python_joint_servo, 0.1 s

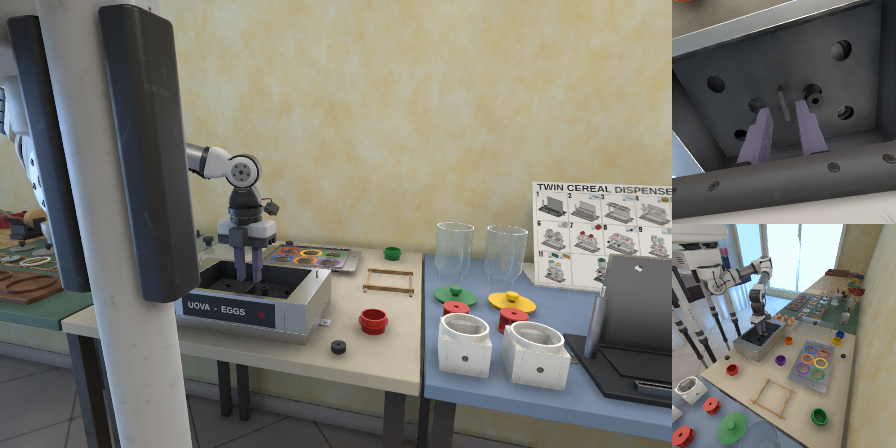R joints -68 104 99 139 88 74 -69, 557 -2 89, 0 0 -100, -3 -100 0, 26. Torso joints 648. Base. Camera -71 -345 370, 94 23 -23, 24 -97 1
arm.servo_j([-1.185, 1.810, 1.720, 2.432, 1.528, 1.293, -1.197])
arm.gripper.move(0.026)
torso.move(0.648)
base.move(0.000, 0.000, 0.000)

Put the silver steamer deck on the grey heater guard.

arm.servo_j([-1.164, 1.825, 1.661, 2.363, 1.456, 1.326, -1.007])
